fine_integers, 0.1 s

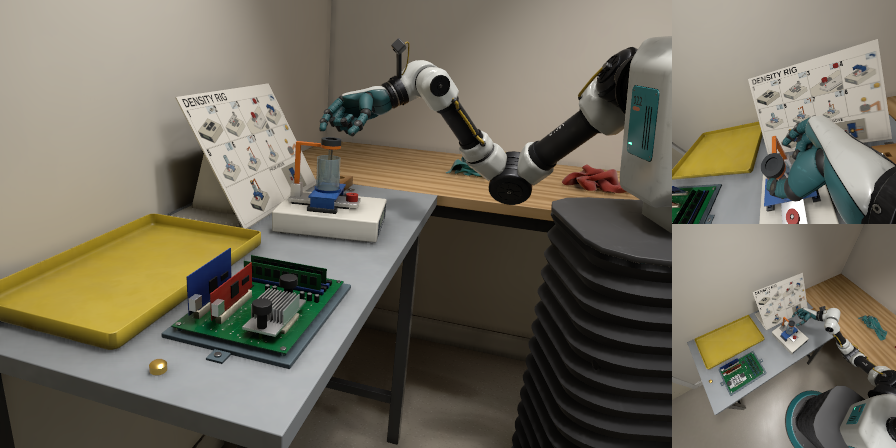R 587 -265 211, 40 71 -59, 87 -49 -1, 37, tips 15 11 125, 15 83 125, 6 44 74, -10 41 66, -21 39 59. Base. Camera 522 877 396, 5 -94 -33, -100 -7 4
58743,-26474,21110,-21184,-12281,-10773,3712,1466,1098,12455,1510,8254,12532,606,4366,7401,-992,4054,6614,-2112,3915,5931,0,0,0

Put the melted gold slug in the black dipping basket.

59478,-25057,22583,-21694,-11709,-10806,3714,1479,1057,12450,1487,8285,12530,608,4367,7412,-994,4057,6551,-2124,3919,5892,-12,-9,1
